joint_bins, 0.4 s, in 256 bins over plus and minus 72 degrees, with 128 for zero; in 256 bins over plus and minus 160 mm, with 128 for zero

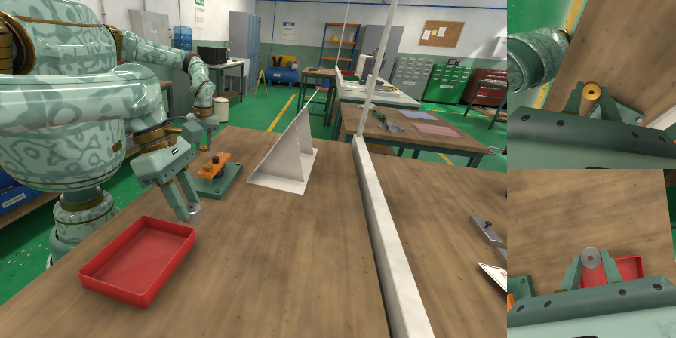R joints 77 76 -79 128 -148 95 42, 435 -353 142, 36 -12 -92, -28 -96 1, 34. L joints 83 39 -98 115 103 -96 17, 393 143 55, -1 0 -100, 100 -1 -1, 29. Torso joints 355. Base. Camera 523 -742 425, 6 89 -46, 100 -4 6

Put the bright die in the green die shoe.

128 128 128 128 128 128 128 0 119 128 128 125 118 132 98 45 128 128 128 128
